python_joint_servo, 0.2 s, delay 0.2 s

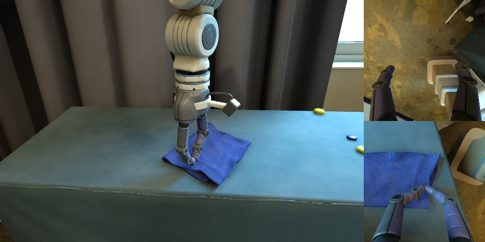R joints 30 92 -65 106 -55 -8 -4, 204 -540 30, 0 0 -100, -29 96 0, 0, tips 0 -6 145, 0 7 146. L joints 84 -6 -9 12 60 -100 37, 559 279 223, 0 0 -100, 0 -100 0, 126, tips 0 75 146, 0 -74 147. Torso joints 510. Camera -123 -257 320, 71 -56 -44, -63 -78 -3
right.servo_j([0.526, 1.598, -1.133, 1.858, -0.960, -0.144, -0.074])
right.gripper.move(0.000)
right.move_thumb(0.000, -0.006, 0.145)
right.move_index(0.000, 0.007, 0.146)
left.servo_j([1.474, -0.098, -0.165, 0.206, 1.045, -1.748, 0.650])
left.gripper.move(0.126)
left.move_thumb(0.000, 0.075, 0.146)
left.move_index(0.000, -0.074, 0.147)
torso.move(0.510)

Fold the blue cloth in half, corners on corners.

right.servo_j([0.524, 1.689, -1.214, 1.912, -0.861, -0.117, -0.073])
right.gripper.move(0.013)
right.move_thumb(0.000, -0.016, 0.145)
right.move_index(0.000, 0.016, 0.147)
left.servo_j([1.476, -0.099, -0.166, 0.205, 1.047, -1.749, 0.648])
